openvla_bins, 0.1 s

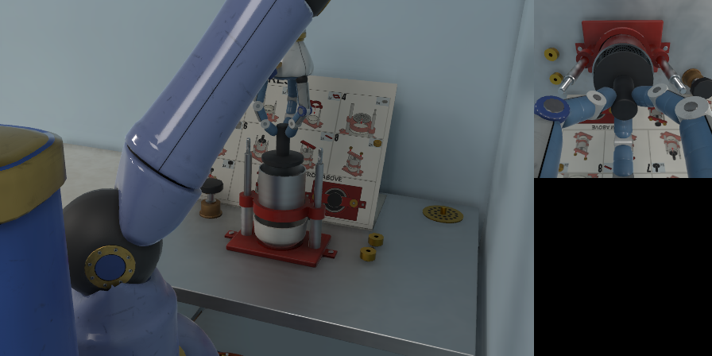R 30 -87 989, -3 93 37, -64 -30 71, 17, tips 0 -16 146, 15 9 146, -14 8 146. Base. Camera 510, 3 -93 -37

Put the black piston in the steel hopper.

128 138 132 128 128 128 5 128 128 128 128 128 128 128 128 128 128 128 128
